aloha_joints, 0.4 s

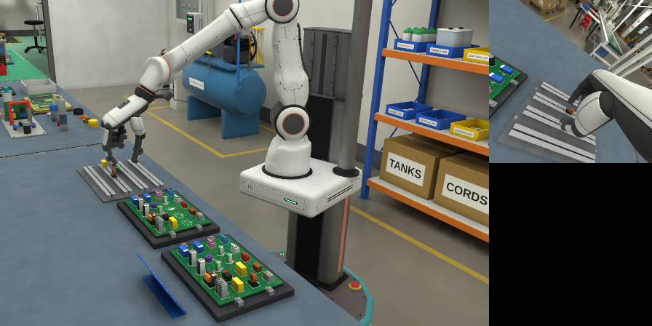R joints 44 2 123 28 29 -57, 488 -313 82, 1 2 -100, 93 -37 0, 25, tips 21 34 177, 21 99 178, 9 62 105, -14 57 94, -30 55 84. Torso joints 360. Base. Camera 1356 882 605, -72 -60 -35, -64 76 3
[0.772, 0.032, 2.141, 0.484, 0.502, -1.001, 0.18, 0.021, 0.034, 0.177, 0.021, 0.099, 0.178, 0.009, 0.062, 0.105, -0.014, 0.057, 0.094, -0.030, 0.055, 0.084, 0.360, 0.000, 0.000, 0.000]

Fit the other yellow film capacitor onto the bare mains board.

[0.929, 0.198, 1.942, 0.516, 0.622, -1.219, 0.18, 0.022, 0.034, 0.177, 0.021, 0.099, 0.178, 0.009, 0.062, 0.106, -0.014, 0.057, 0.094, -0.030, 0.055, 0.084, 0.360, 0.000, 0.000, 0.000]
